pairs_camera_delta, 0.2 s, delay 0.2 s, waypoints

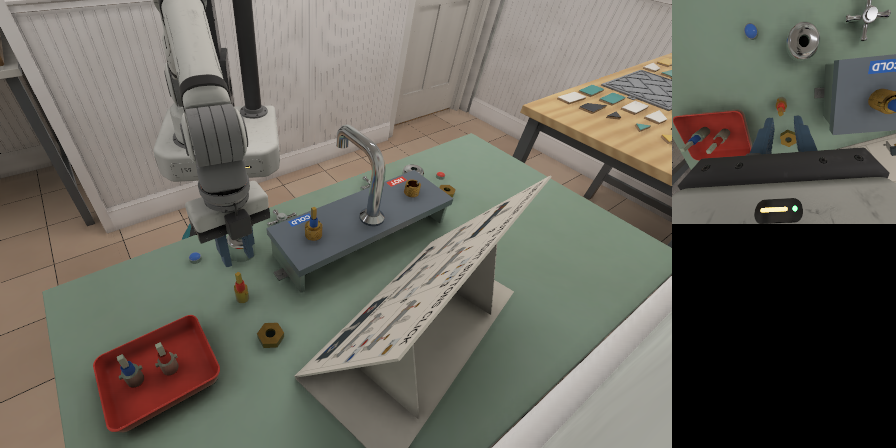R -165 50 629, -5 73 68, 83 -35 44, 28. Camera 1414, 5 -73 -68

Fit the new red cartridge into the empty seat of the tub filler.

position x=-10 y=+13 z=+3 rotation rx=-0.3 ry=-0.2 rz=+0.2
